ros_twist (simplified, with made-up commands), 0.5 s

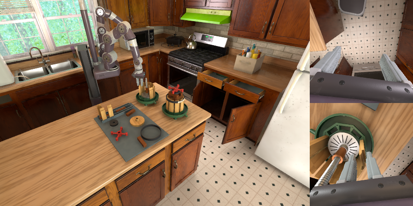R 267 -353 1074, 0 0 -100, -77 64 0, 26. L 320 187 1272, 0 -1 -100, 1 100 -1, 94. Base. Camera -99 -1649 1777, 30 77 -57, 92 -38 -3

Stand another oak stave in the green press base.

right_twist: {linear: {x: -0.136, y: -0.080, z: 0.041}, angular: {x: 0.00, y: 0.01, z: -0.11}}
right_gripper: {position: 0.026}
left_twist: {linear: {x: 0.000, y: 0.001, z: 0.000}, angular: {x: 0.00, y: 0.00, z: 0.00}}
left_gripper: {position: 0.094}
cmd_vel: {linear: {x: 0.000, y: 0.000}, angular: {z: 0.000}}
